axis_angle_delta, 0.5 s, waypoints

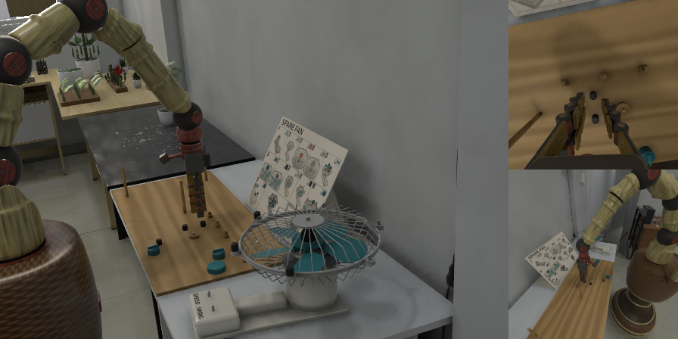R 524 264 798, 0 0 -100, -11 -99 0, 28. Base. Camera 207 -1337 1476, 28 90 -33, 94 -32 -8

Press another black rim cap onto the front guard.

position: 0.5 -0.3 -3.1; rotation: 0.20 -0.03 0.98 0.5
base: 0.0 -0.1 0.0
